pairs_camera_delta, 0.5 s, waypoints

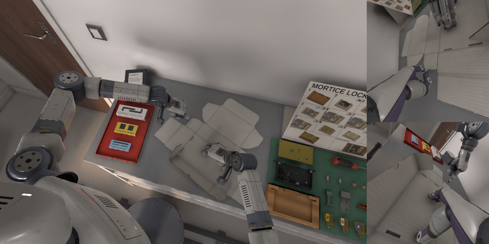R 141 175 944, 3 41 91, -74 -61 30, 96, tips 15 -9 122, 21 106 124, 4 106 125, -13 107 122, -28 104 102. L -39 -34 1028, -18 27 95, -98 -5 -17, 0, tips 32 -78 95, 29 -110 121, 5 -40 64, -10 -38 59, -22 -37 54. Base. Camera 946, -4 -44 -90

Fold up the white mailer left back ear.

R: position x=+3 y=+10 z=+8 rotation rx=-2.1 ry=+0.9 rz=-0.6 grip=-10 thumb thumb_x=+0 thumb_y=+2 thumb_z=+0 index index_x=+0 index_y=+0 index_z=+0 middle middle_x=+1 middle_y=-11 middle_z=+2 ring ring_x=+0 ring_y=+0 ring_z=+0 little little_x=+0 little_y=+0 little_z=+0 | L: position x=+7 y=+11 z=+15 rotation rx=+0.2 ry=+0.2 rz=-0.1 thumb thumb_x=+1 thumb_y=+0 thumb_z=+0 index index_x=+1 index_y=+0 index_z=+0 middle middle_x=+0 middle_y=+0 middle_z=+1 ring ring_x=+0 ring_y=+0 ring_z=+0 little little_x=+0 little_y=+0 little_z=+0 | base forward=+0 left=+0 turn_left=+0.0
